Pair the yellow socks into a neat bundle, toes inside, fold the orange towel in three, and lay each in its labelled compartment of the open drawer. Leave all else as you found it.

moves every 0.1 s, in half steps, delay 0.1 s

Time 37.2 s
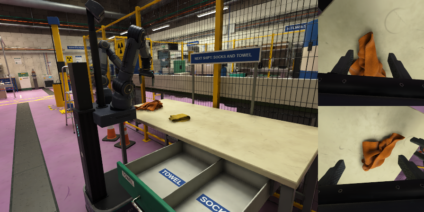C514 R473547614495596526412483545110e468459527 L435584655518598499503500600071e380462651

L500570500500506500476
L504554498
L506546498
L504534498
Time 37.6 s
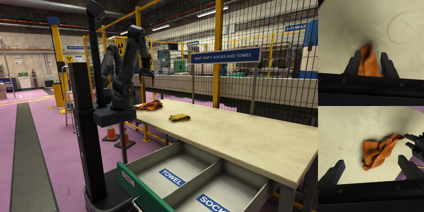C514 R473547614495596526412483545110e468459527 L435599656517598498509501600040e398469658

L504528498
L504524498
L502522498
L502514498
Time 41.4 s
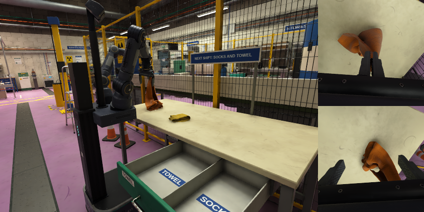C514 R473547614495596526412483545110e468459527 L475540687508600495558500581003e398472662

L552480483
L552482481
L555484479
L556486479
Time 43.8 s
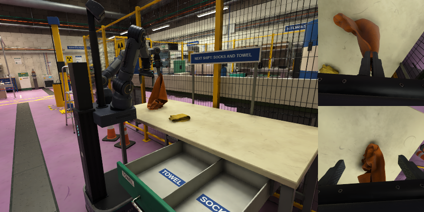C514 R473547614495596526412483545110e468459527 L500532680507600495559500581003e422483658

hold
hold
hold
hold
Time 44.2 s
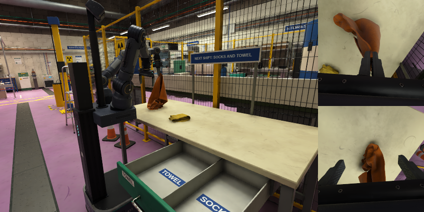C514 R473547614495596526412483545110e468459527 L500532680507600495559500581003e422483658

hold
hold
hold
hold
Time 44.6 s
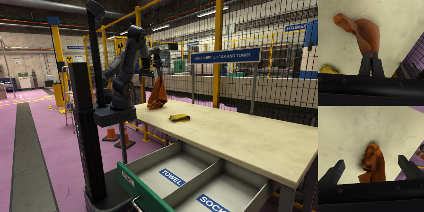C514 R473547614495596526412483545110e468459527 L500532680507600495559500581003e422483658

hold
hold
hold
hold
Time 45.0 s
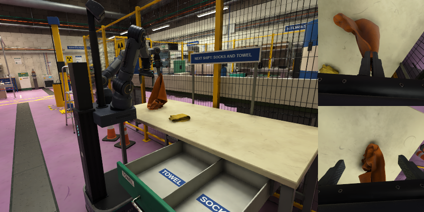C514 R473547614495596526412483545110e468459527 L500532680507600495559500581003e422483658

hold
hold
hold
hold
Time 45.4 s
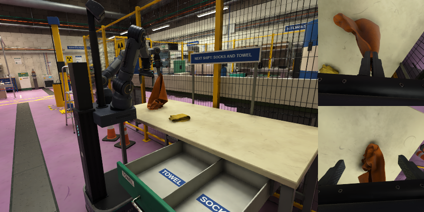C514 R473547614495596526412483545110e468459527 L500532680507600495559500581003e422483658

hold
R519526536512510484485
R540552573525520471470
R544562587529520467500
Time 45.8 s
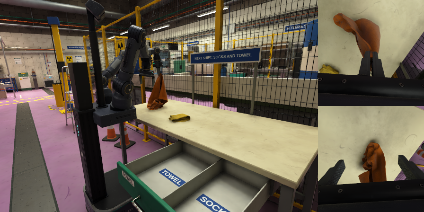C514 R475549617500596529413485547110e469459529 L500532679507600495559500581003e422483658

R542558583529520469460
R532546569527518473460
R527538557523514477469
R523532549519512478500e442502593
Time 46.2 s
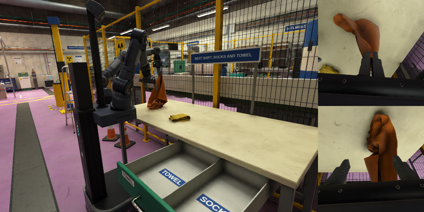C514 R484561634525586545418494557082e469459548 L500532680507600495559500581003e422483658

R525530545516512480480e452510589
R527534549519512478500e486528588
R531538555521514476500e524544587
R531536557523514477500
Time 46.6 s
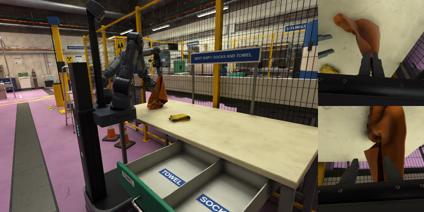C514 R489568644541575552423499563050e461462566 L500532680508600495559500581003e422483658

R517520538516510486500
hold
R500498500
R500500496500500498500
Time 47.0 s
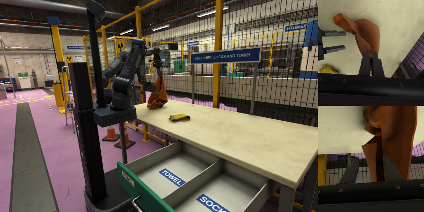C514 R494573652552565556427500569050e466469577 L500532680507600495559500581003e421483658

R500500498
hold
hold
hold
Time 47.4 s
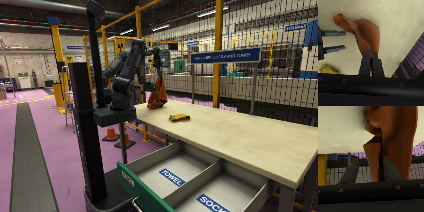C514 R494573652553564556427500569050e466469578 L500532680507600495559500581003e421483658

hold
hold
hold
hold
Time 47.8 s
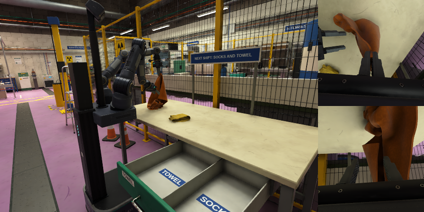C514 R494573652553564556427500569050e466469578 L500532680507600495559500581003e421483658

hold
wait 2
R504498494 L506498490
R508498488 L514498484
R512498484 L518498480
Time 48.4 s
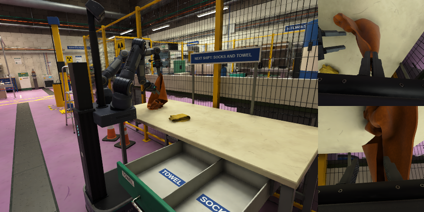C514 R494573652553564556427500569050e466469577 L500532679508600495559500581003e422483658

R512498486 L518500480
R510498486 L516498480
R510500486 L516498480
R512500486 L516498482
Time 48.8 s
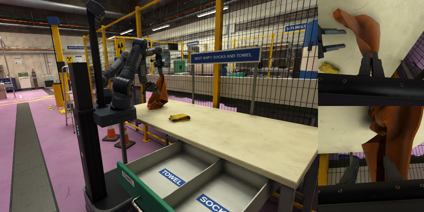C514 R497573649553564556427500569050e468469575 L505532676507600495559500581003e426484656

R510498488 L516498482
R510498486 L516500480
R510498486 L514498482
L508498488
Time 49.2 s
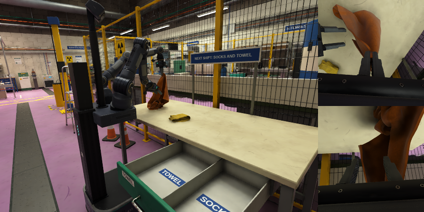C514 R499573646553564556427500569050e470468573 L508532672507600495559500581003e430487653

hold
hold
hold
hold
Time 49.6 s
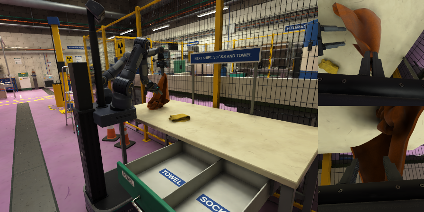C514 R500573645553564556427500569050e470468572 L510532671507600495559500581003e431487652

hold
hold
L496498500
hold
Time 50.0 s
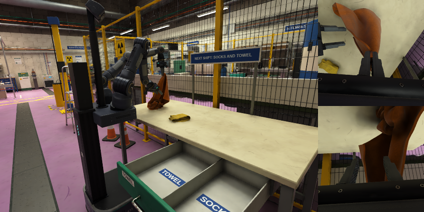C514 R500573645553564556427500569050e470468572 L510532671507600495559500581003e431487652

hold
hold
hold
hold
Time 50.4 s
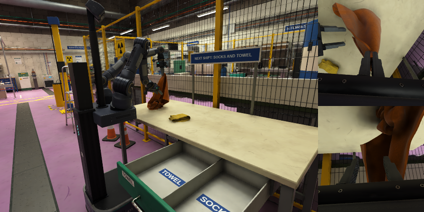C514 R500573646553564556427500569050e470468572 L510532671507600495559500581003e431487653

hold
hold
hold
hold
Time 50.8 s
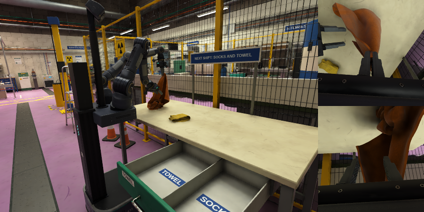C514 R500573645553564556427500569050e470468572 L510532671507600495559500581003e431487653

hold
hold
hold
hold
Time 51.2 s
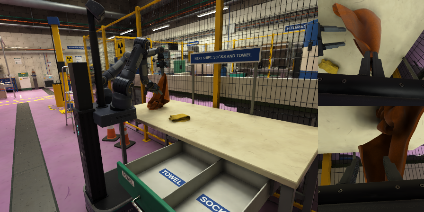C514 R500573645553564556427500569050e470468572 L510532671507600495559500581003e431487653

hold
hold
hold
hold
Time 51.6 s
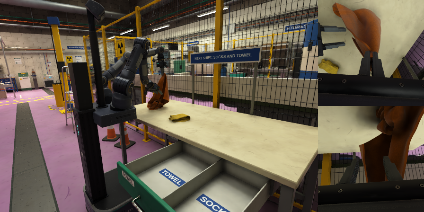C514 R500573645553564556427500569050e470468572 L510532671507600495559500581003e431487653

hold
R518514496500502500497
R536530499500504500496
R540534505500506500500e523528527
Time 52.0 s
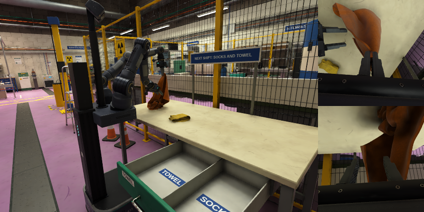C514 R503575645553564555428500569050e471469573 L509532671508600495559500581003e431487653

R530528511e515526526
R520524514e515524524
R518522516e515524522
R516520516e514522518
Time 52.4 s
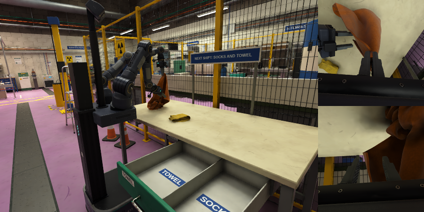C514 R509581647555564554430500571046e476475578 L510532671507600495559500581003e431487653

R514518514e512520516
R508508508e508512510
Re504504504
hold
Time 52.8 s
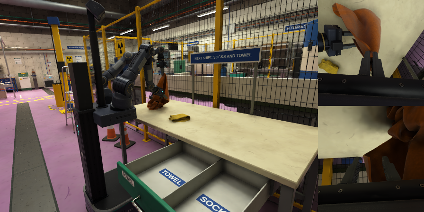C514 R512585651554564554430500571046e478478581 L510532671507600495559500581003e431487653

R498498498500500500460
R498498500500500500460
R500498500500500500460
R498498498500500500460
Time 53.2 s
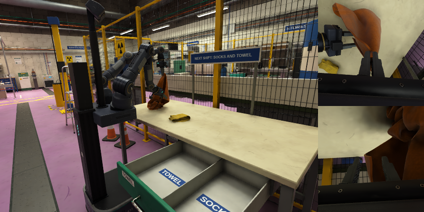C514 R512585651554564554429500571036e478478581 L510532671507600495559500581003e431487653

R498500498500500500471
hold
hold
R500498498
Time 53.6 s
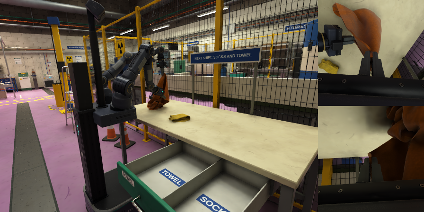C514 R512585651554564554429500571003e478478581 L510532671507600495559500581003e431487653

hold
hold
hold
hold
hold
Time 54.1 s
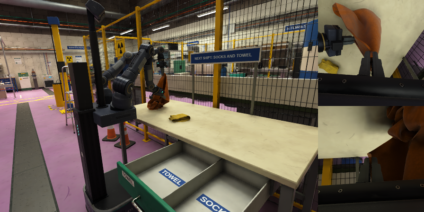C514 R512585651554564554429500571003e478478581 L510532671507600495559500581003e431487653

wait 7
R496478488488498502500 L486496498500506498500
R495460478476498501500 L476492497500510494500
R493456478474496503500e406452500 L472490497500508492500
R494464484478498501500e408468508 L478492499502506494500
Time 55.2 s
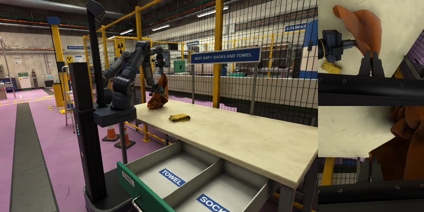C514 R512581648553569549429505570003e472473579 L508531671509599494562499579003e427484654

R498466488482498502500e430478502 L482496502502506496500
R498462488482498502500e472480483 L482496500500508496500
R496458484480496502500e519480460 L478492499500508494500
R495456476474496503500 L476492497502510494500
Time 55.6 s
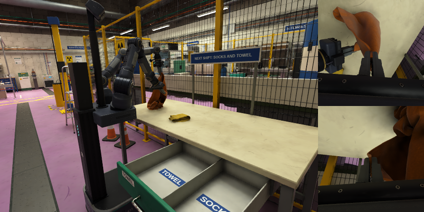C514 R511572646551577539427515567003e458467579 L503530671513599494566496575003e420480656

R495454472470496503500 L474492497502510494500
R493450474470496503500 L472492499502510494500
R493448476470496503500 L470490499500510492500
R493446474468494503500 L470490499500512492500
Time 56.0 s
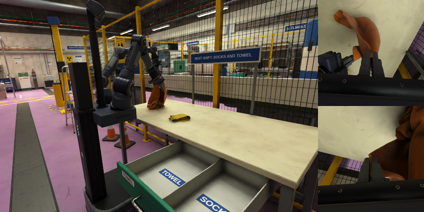C514 R510562641548585523425526561003e466464568 L497529671517598495570492571003e412475657

R495446474468494503500 L470490499502512494500
R495448474472492503500 L472492499502510494500
R497452476480482504500 L474492499502510494500
R497454478486470504500 L476492499500510494500
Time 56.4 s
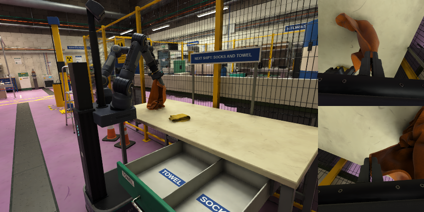C514 R509551636544589508421535550003e468463563 L492527672521597494575487565003e403471658

R496458482490464506500 L476492497500508494500
R496458482492462506500 L478492497500508494500
R496458482494462506500 L478492497502508494500
R494460480494462506500 L478494499502508494500
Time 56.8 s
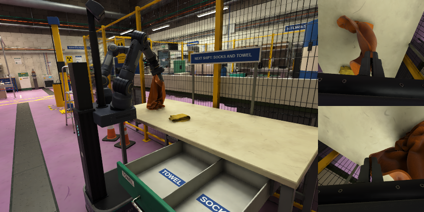C514 R508542632538592512409534525003e470461554 L487526672525597493578484560003e396469658

R494458480492462508500 L476494499502508494500
R494458482492462508500 L476492497500508496500
R494462480494462506500 L476490495500508496500
R491462478494460506500 L476490495502510494500
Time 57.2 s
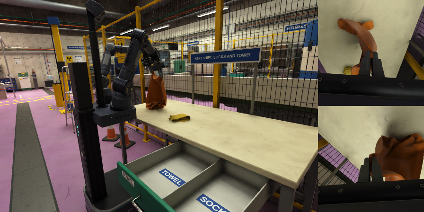C514 R507534628529594516405530498003e471460546 L482525672528596492581481556003e390467658

R489462478492460506500 L474488493502510494500
R485460476492462506500 L470486491502508494500
R479456471496466504500 L462480487502504494500
R469446463502468500500 L446470479504500492500
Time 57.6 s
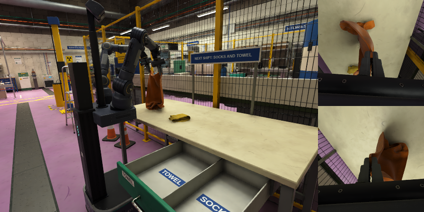C514 R505527624521596518407526473003e471459539 L478523671531595492583477551003e383465656

R457438455508474496500 L431456464506496490500
R447436449512478494500 L419446456506494490500
R441438449512480492500 L417442452506494490500
R441442449512480492500 L417444450506492490500
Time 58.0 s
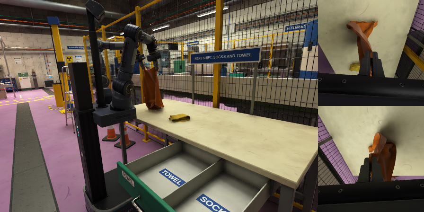C514 R495513614519594528416530455003e464457524 L462513664539592497579468552003e367459645

R441444451512482492500 L419444450506492490500
R439442451512482492500 L419442450506492490500
R439438451514480492500 L417438450508492490500
R443438455514480492500 L423436454508492490500
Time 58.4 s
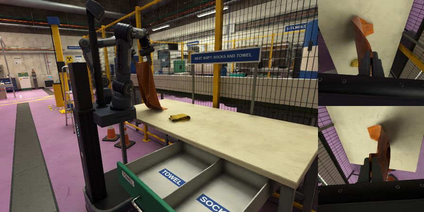C514 R482501604520590539424540448003e453459508 L445501654546589504573460555003e347458627

R449436459512486492500 L435436460506494490500e444524429
R459436467508492494500 L449436469506496492500
R467432473506496492500 L461432475506498492500
R472430479506498492500 L470430479506500492500
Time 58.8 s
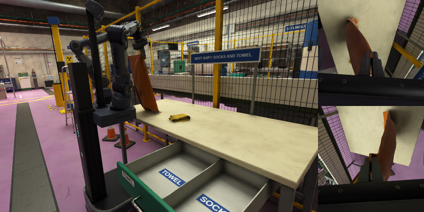C514 R472487596521585548432548445003e447463496 L432487646551585510568452555003e335463612

R474428483506500492500 L474428483508500492500
R484442490506500492500 L482442492506500492500
R506488506 L506488508504500494500
R531528527502500498500 L531530527
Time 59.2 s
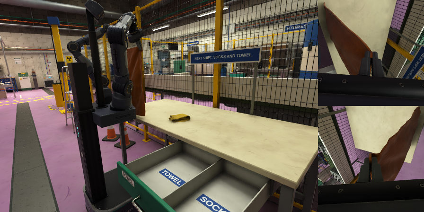C514 R468475593525582551435553446003e446464494 L427475643556582514566446553003e331465609

R551538543 L551538541
R559530549502500498500 L559530549502500498500
R559526549 L559526551
R559532547 L559532549
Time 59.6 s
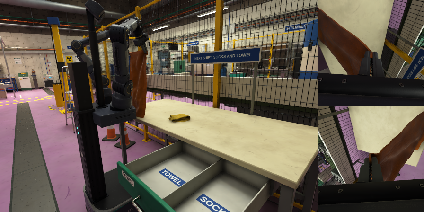C514 R478482602526581552435555447003e448462498 L438482651557581514565445552003e336462614

R561544549502500496500 L559544549502500496500
R561556549504500496500 L561556549
R559562549 L559562549
R557564547 L557564547502498498500
